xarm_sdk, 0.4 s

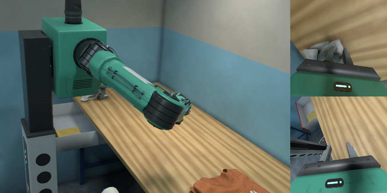R 387 -253 1007, 0 64 -77, 94 -26 -22, 50. L 426 596 831, 10 14 -98, -53 -83 -17, 30. Base. Camera -349 -1418 1696, 45 81 -37, 89 -46 6
right.set_servo_cartesian([386.6, -253.1, 1007.4, -164.0, -36.6, 64.6])
right.set_gripper_position(390)
left.set_servo_cartesian([426.0, 595.5, 830.6, -170.0, -0.3, -32.4])
left.set_gripper_position(229)
base.move(0.0, 0.0, 0.0)

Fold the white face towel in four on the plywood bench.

right.set_servo_cartesian([386.8, -253.2, 1007.3, -163.9, -36.6, 64.5])
left.set_servo_cartesian([425.9, 595.2, 828.6, -170.0, -0.3, -32.4])
left.set_gripper_position(245)
